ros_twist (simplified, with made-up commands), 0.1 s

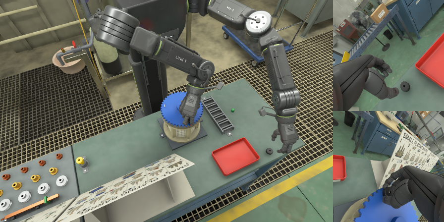R 508 -49 180, 0 0 -100, 63 -78 0, 16, tips 7 24 104, 20 48 104, 0 55 105, -8 34 50, -17 33 45. L 720 227 82, 0 0 -100, -98 22 0, 37, tips 13 -14 104, 20 -64 105, 5 -64 105, -9 -34 56, -18 -33 50. Base. Camera 837 -281 824, -53 21 -82, 44 90 -6

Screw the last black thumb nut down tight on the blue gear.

right_twist: {linear: {x: -0.007, y: -0.001, z: 0.002}, angular: {x: 0.00, y: 0.00, z: 0.00}}
right_gripper: {position: 0.001}
right_thumb: {thumb_x: 0.000, thumb_y: 0.000, thumb_z: 0.000}
right_index: {index_x: 0.000, index_y: 0.000, index_z: 0.000}
right_middle: {middle_x: 0.000, middle_y: 0.000, middle_z: 0.000}
right_ring: {ring_x: 0.000, ring_y: 0.000, ring_z: 0.000}
right_little: {little_x: 0.000, little_y: 0.000, little_z: 0.000}
left_twist: {linear: {x: -0.003, y: -0.003, z: 0.003}, angular: {x: 0.00, y: 0.00, z: 0.00}}
left_gripper: {position: 0.036}
left_thumb: {thumb_x: 0.000, thumb_y: 0.000, thumb_z: 0.000}
left_index: {index_x: 0.000, index_y: 0.000, index_z: 0.000}
left_middle: {middle_x: 0.000, middle_y: 0.000, middle_z: 0.000}
left_ring: {ring_x: 0.000, ring_y: 0.000, ring_z: 0.000}
left_little: {little_x: 0.000, little_y: 0.000, little_z: 0.000}
cmd_vel: {linear: {x: 0.000, y: 0.000}, angular: {z: 0.00}}
